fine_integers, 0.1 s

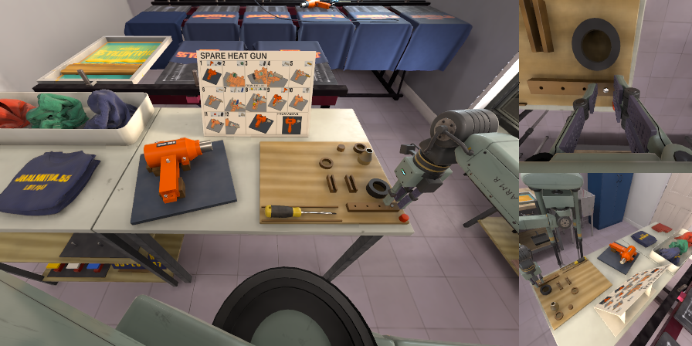R 648 -225 52, 0 0 -100, 36 -93 0, 24. Base. Head 20 50. Camera 228 26 536, 60 22 -77, 34 -94 0
64819,-22534,5203,30847,5828,-21,2412,0,0,0,3485,8733

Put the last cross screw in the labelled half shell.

64913,-22500,4403,30840,5825,-5,2413,-5,-13,-1,3493,8729
